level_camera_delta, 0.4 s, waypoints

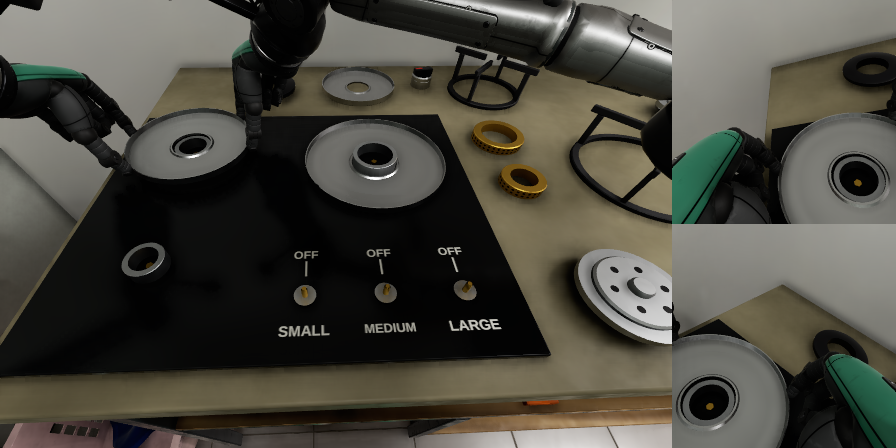R -132 243 382, -31 94 -12, -33 1 95, 43, tips 8 8 124, 12 88 125, 6 44 73, -10 40 64, -22 39 58. L -273 242 331, 32 94 11, 34 -1 -94, 44, tips 8 -7 124, 12 -89 125, 6 -44 72, -10 -40 65, -21 -39 59. Base. Camera 283, 1 77 63, 100 -1 0

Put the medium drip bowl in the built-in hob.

R494515496500499501485t507503501i503497501m500500500r500500500l500500500 L506516500500501499485t507497501i503504501m500500500r500500500l500500500 B500500500
